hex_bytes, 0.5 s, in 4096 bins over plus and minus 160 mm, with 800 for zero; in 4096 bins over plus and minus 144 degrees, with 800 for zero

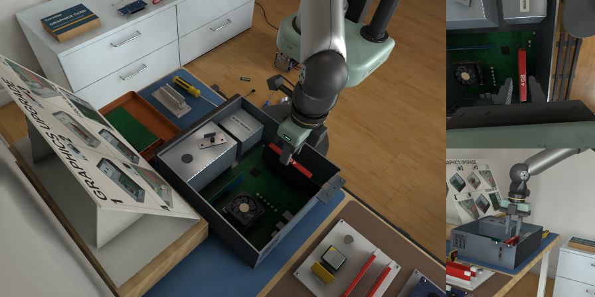R 177 585 415, -3 100 0, 68 2 73, 32. Camera 693, 4 81 59, 100 -5 0

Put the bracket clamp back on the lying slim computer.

BDD6B074A8AC90D661B68
